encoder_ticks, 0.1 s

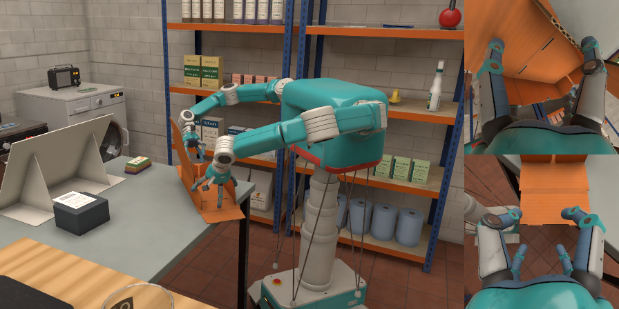R joints 53 70 -64 83 136 -58 50, 494 -291 822, 5 75 -65, 67 -51 -54, 79, tips 0 -46 123, 47 0 123, 0 46 123, -46 0 123. L joints 93 46 -100 75 -40 49 20, 549 107 861, -4 -57 -82, 100 -7 0, 126, tips 0 76 122, 73 0 123, 0 -77 121, -71 0 124. Torso joints 374. Base. Camera 976 1266 1424, -37 -87 -34, -92 39 2
2652,2846,1324,2996,3593,1384,2622,79,0,-46,123,47,0,123,0,46,123,-46,0,123,3102,2572,906,2905,1598,2608,2278,126,0,76,122,73,0,123,0,-77,121,-71,0,124,374,0,0,2048

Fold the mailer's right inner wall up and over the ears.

2637,2836,1332,2967,3606,1366,2591,80,0,-47,123,46,0,123,0,46,123,-47,0,123,3098,2570,905,2903,1598,2607,2276,124,0,73,123,72,0,123,0,-73,123,-70,0,124,374,0,0,2048
